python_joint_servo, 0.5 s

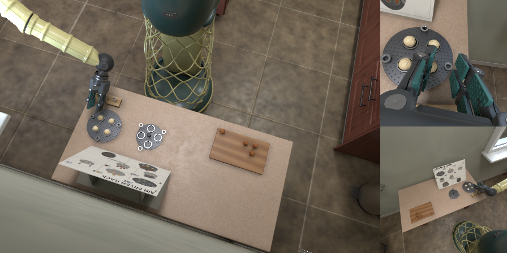R joints 103 59 38 138 15 74 119, 586 -302 105, 68 -18 -71, -26 -96 0, 34. Torso joints 813. Camera 1051 212 1442, -32 -3 -95, -18 98 3
arm.servo_j([1.794, 1.021, 0.659, 2.407, 0.267, 1.295, 2.083])
arm.gripper.move(0.034)
torso.move(0.813)

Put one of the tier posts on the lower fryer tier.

arm.servo_j([1.968, 1.299, 0.444, 2.481, 0.054, 0.931, 1.709])
arm.gripper.move(0.030)
